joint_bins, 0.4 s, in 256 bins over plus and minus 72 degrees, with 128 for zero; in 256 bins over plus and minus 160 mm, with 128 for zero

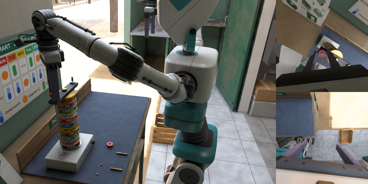R joints 166 53 -138 81 126 -115 17, 373 -415 1279, 0 0 -100, 0 -100 0, 128. L joints 145 51 -131 67 117 -107 57, 464 450 1212, 0 0 -100, 75 -66 0, 42. Torso joints 386. Base. Camera -65 1078 1596, 29 -86 -43, -94 -33 3

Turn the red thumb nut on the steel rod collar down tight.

128 128 128 128 128 128 128 255 128 128 129 128 128 128 219 84 128 128 128 128
